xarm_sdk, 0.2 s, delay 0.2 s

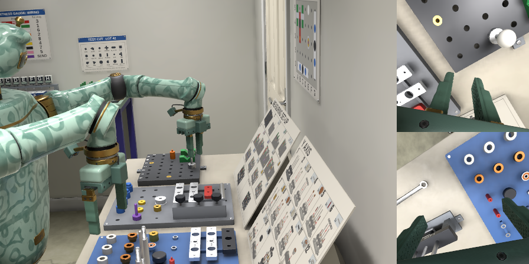R 448 -239 167, 0 0 -100, 17 99 0, 110. L 529 414 88, -1 0 -100, 61 79 -1, 28. Base. Camera 785 -1147 599, -15 95 -27, 99 14 -6
right.set_servo_cartesian([447.5, -239.0, 167.2, 180.0, -0.3, 170.1])
right.set_gripper_position(850)
left.set_servo_cartesian([529.4, 414.3, 87.8, -179.7, -0.6, 142.3])
left.set_gripper_position(214)
base.move(0.0, 0.0, 0.0)

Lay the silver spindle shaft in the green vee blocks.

right.set_servo_cartesian([447.4, -239.0, 167.1, 179.9, -0.3, 170.1])
left.set_servo_cartesian([573.0, 348.1, 75.1, -179.8, -0.1, 125.6])
